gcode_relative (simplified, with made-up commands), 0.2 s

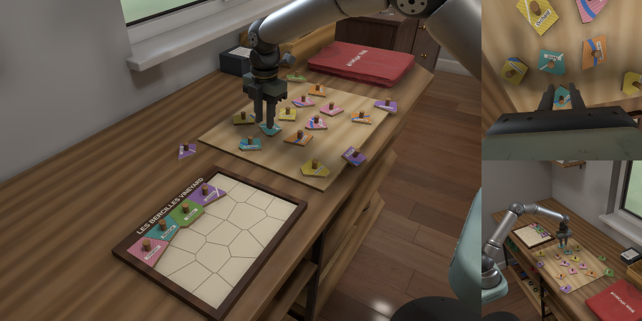R 647 38 70, 0 0 -100, -99 13 0, 29. Camera 175 722 555, 51 -62 -60, -79 -61 -4

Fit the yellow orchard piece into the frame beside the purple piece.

G91 G1 X4.4 Y-50.7 Z0.1
